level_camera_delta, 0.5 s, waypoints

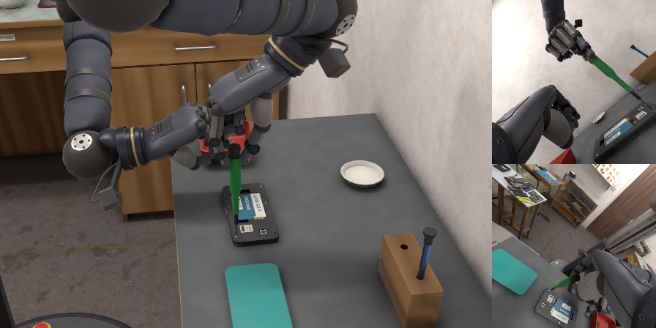R -14 462 710, -5 100 -1, -98 -5 -19, 1, tips 15 37 124, 16 62 125, 7 45 63, -10 42 56, -22 42 51. L -18 528 823, 85 49 20, -51 86 5, 0, tips 21 -44 81, 17 -48 124, 6 -44 74, -10 -40 66, -23 -38 60. Base. Camera 1489, 0 56 83, 100 1 0

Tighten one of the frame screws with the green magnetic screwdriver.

R499501500500500500499t502518493i503482494m500500500r500500500l501499501 L500500500t500500500i500500501m500500501r500500500l500500500 B500500500
